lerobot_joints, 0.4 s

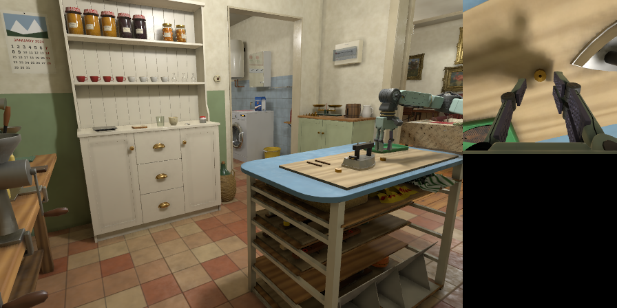R joints 69 96 -80 115 -80 97 -81, 653 -80 861, 0 0 -100, 78 63 0, 46. Torso joints 596. Base. Camera 698 1400 1129, 47 -86 -22, -88 -48 -3
{"j1.pos": 68.9, "j2.pos": 95.9, "j3.pos": -79.6, "j4.pos": 115.4, "j5.pos": -79.9, "j6.pos": 96.8, "j7.pos": -81.3, "grip.pos": 38, "t1.pos": 596.0, "forward.pos": 0.0, "left.pos": 0.0, "turn_left.pos": 0.0}

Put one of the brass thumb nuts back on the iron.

{"j1.pos": 69.2, "j2.pos": 94.5, "j3.pos": -81.9, "j4.pos": 116.4, "j5.pos": -82.7, "j6.pos": 95.0, "j7.pos": -81.0, "grip.pos": 35, "t1.pos": 595.9, "forward.pos": 0.0, "left.pos": 0.1, "turn_left.pos": 0.0}
